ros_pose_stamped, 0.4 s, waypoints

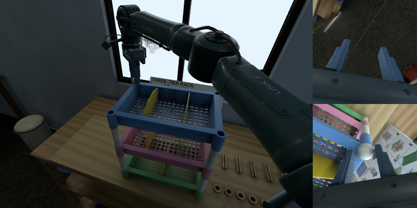R 633 -150 397, 0 0 -100, 100 9 0, 35. L 401 303 393, 1 0 -100, -94 35 -1, 50. Base. Head -22 37. Camera 110 -32 665, 75 -29 -60, -37 -93 0
right_pose: {position: {x: 0.6329, y: -0.1502, z: 0.3966}, orientation: {x: -0.676, y: -0.737, z: 0.001, w: 0.000}}
right_gripper: {position: 0.0352}
left_pose: {position: {x: 0.4008, y: 0.3026, z: 0.3929}, orientation: {x: -0.569, y: 0.823, z: -0.001, w: 0.005}}
left_gripper: {position: 0.0502}
base: {forward: 0.0000, left: 0.0000, turn_left: 0.000}
head: {pan: -0.376, tilt: 0.640}

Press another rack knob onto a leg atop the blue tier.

right_pose: {position: {x: 0.6319, y: -0.1512, z: 0.4168}, orientation: {x: -0.678, y: -0.735, z: -0.001, w: -0.001}}
right_gripper: {position: 0.0462}
left_pose: {position: {x: 0.4010, y: 0.3027, z: 0.3921}, orientation: {x: -0.567, y: 0.823, z: -0.005, w: 0.003}}
base: {forward: 0.0002, left: 0.0001, turn_left: 0.000}
